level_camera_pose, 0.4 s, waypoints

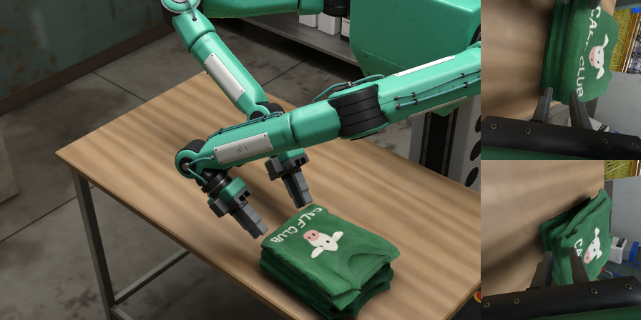R 90 1092 1260, 36 65 -66, 45 -75 -49, 26. L -13 1094 1168, 63 65 -43, 44 -75 -49, 26. Base. Camera 1177, -3 61 79, 100 5 0
R523773565536565434545425451026 L497773542563565457544425451026 B500500500

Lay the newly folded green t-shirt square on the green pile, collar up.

R517765571529575441551436443026 L491765548556575465551436443026
